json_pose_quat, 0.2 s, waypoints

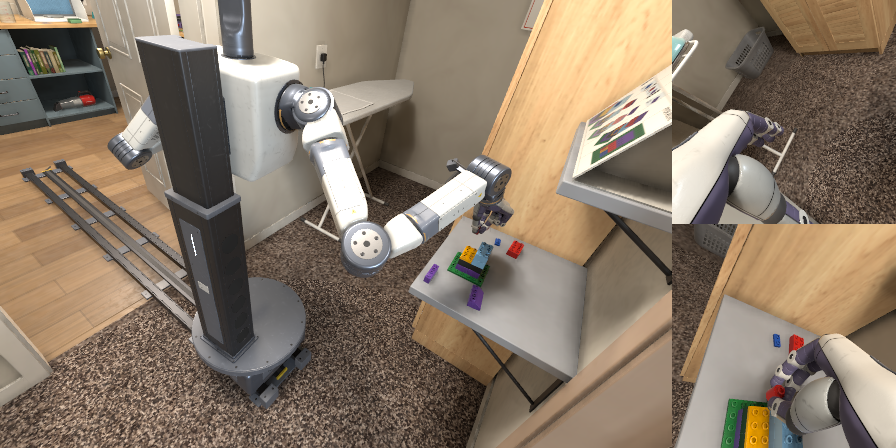R 258 -647 117, 0 -1 -100, 91 -42 1, 3, tips 17 37 124, 24 60 126, 6 50 123, -10 43 56, -22 42 51. L 319 301 -10, 0 0 -100, -77 64 0, 96, tips 15 12 123, 21 -106 124, 4 -106 125, -13 -107 122, -28 -104 102. Camera -552 -631 610, 71 37 -60, 53 -85 10
{"right": {"position": [0.258, -0.647, 0.117], "rotation": [0.004, 0.843, 0.537, -0.001], "gripper": 0.003, "thumb": [0.017, 0.037, 0.124], "index": [0.024, 0.060, 0.126], "middle": [0.006, 0.050, 0.123], "ring": [-0.010, 0.043, 0.056], "little": [-0.022, 0.042, 0.051]}, "left": {"position": [0.319, 0.301, -0.010], "rotation": [0.000, -0.423, 0.906, 0.000], "gripper": 0.096, "thumb": [0.015, 0.012, 0.123], "index": [0.021, -0.106, 0.124], "middle": [0.004, -0.106, 0.125], "ring": [-0.013, -0.107, 0.122], "little": [-0.028, -0.104, 0.102]}}

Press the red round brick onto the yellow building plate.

{"right": {"position": [0.246, -0.647, 0.113], "rotation": [-0.001, 0.812, 0.583, 0.003], "gripper": 0.000, "thumb": [0.017, 0.055, 0.117], "index": [0.021, 0.045, 0.120], "middle": [0.006, 0.048, 0.122], "ring": [-0.011, 0.043, 0.056], "little": [-0.021, 0.041, 0.051]}, "left": {"position": [0.319, 0.300, -0.011], "rotation": [0.000, -0.422, 0.907, 0.000]}}
